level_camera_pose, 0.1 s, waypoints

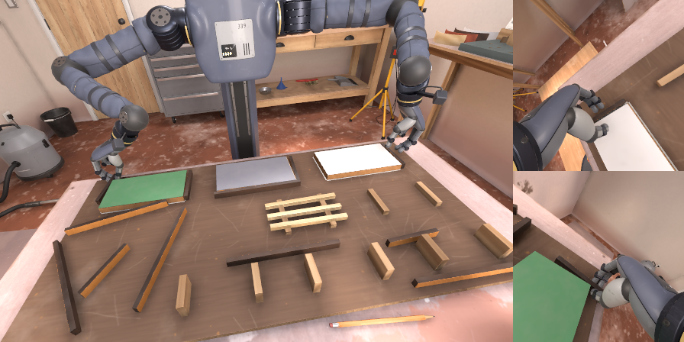R -485 450 564, -14 99 -3, -98 -14 -13, 7, tips 15 36 124, 23 59 125, 6 57 125, -10 40 65, -21 39 59. L 408 424 617, -42 90 -6, -89 -43 -13, 31, tips 15 -24 124, 23 -70 126, 6 -69 125, -10 -40 66, -21 -39 60. Base. Camera 482, -4 63 78, 100 6 0
R379612391486599497402486487007t500500500i500500500m500500500r500500500l500500500 L602606404458590494411457487031t500500500i500500500m500500500r500500500l500500500 B500500500

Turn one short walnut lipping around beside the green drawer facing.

R377610391486599497402486487000t502518493i498492496m499491496r500500497l501500497 L602606404457590494411457487030t500500501
